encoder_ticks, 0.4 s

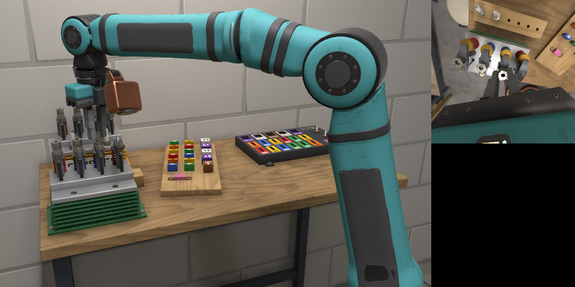R joints -34 9 83 0 88 -165, 636 384 200, 0 0 -100, 32 -95 0, 18. Base. Camera -335 613 531, 82 -46 -35, -49 -87 0
1664,2151,2991,2049,3047,173,18,0,0,2048

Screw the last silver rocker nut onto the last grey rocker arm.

1665,2151,2996,2049,3042,172,0,0,0,2048
